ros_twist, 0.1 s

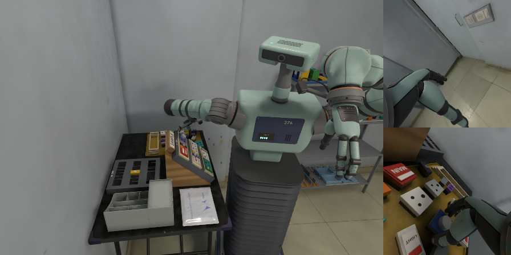R -316 -458 36, 0 0 -100, 24 -97 0, 55, tips 12 5 104, 18 73 105, 3 73 105. L 534 -6 502, 0 0 -100, -100 0 0, 81, tips 13 10 103, 18 -89 104, 3 -90 105. Base. Camera 956 -258 783, -88 -10 -47, -12 99 1

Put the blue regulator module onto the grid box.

right_twist: {linear: {x: 0.000, y: 0.000, z: 0.000}, angular: {x: 0.00, y: 0.00, z: 0.00}}
right_gripper: {position: 0.045}
right_thumb: {thumb_x: 0.000, thumb_y: 0.000, thumb_z: 0.000}
right_index: {index_x: 0.000, index_y: 0.000, index_z: 0.000}
right_middle: {middle_x: 0.000, middle_y: 0.000, middle_z: 0.000}
left_twist: {linear: {x: 0.000, y: 0.000, z: 0.000}, angular: {x: 0.00, y: 0.00, z: 0.00}}
left_gripper: {position: 0.081}
left_thumb: {thumb_x: 0.000, thumb_y: 0.000, thumb_z: 0.000}
left_index: {index_x: 0.000, index_y: 0.000, index_z: 0.000}
left_middle: {middle_x: 0.000, middle_y: 0.000, middle_z: 0.000}
cmd_vel: {linear: {x: 0.000, y: 0.000}, angular: {z: 0.00}}
